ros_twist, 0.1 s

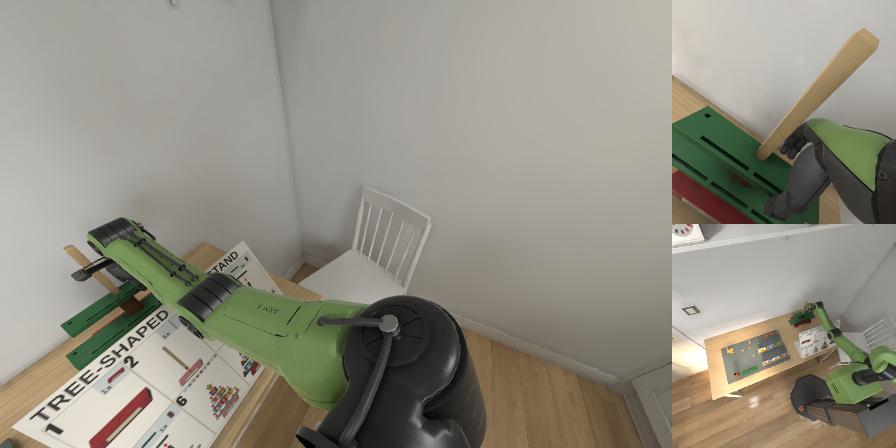R 770 -131 159, 0 0 -100, 100 6 0, 65, tips 15 7 124, 24 86 125, 7 87 125, -10 40 65. Base. Head -60 39. Camera 93 -75 671, 39 -68 -63, -87 -50 0

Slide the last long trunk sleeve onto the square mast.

twist: {linear: {x: 0.000, y: 0.000, z: 0.045}, angular: {x: 0.00, y: 0.00, z: 0.00}}
gripper: {position: 0.065}
thumb: {thumb_x: 0.000, thumb_y: 0.000, thumb_z: 0.000}
index: {index_x: 0.000, index_y: 0.000, index_z: 0.000}
middle: {middle_x: 0.000, middle_y: 0.000, middle_z: 0.000}
ring: {ring_x: 0.000, ring_y: 0.000, ring_z: 0.000}
cmd_vel: {linear: {x: 0.000, y: 0.000}, angular: {z: 0.00}}
head: {pan: 0.00, tilt: 0.00}
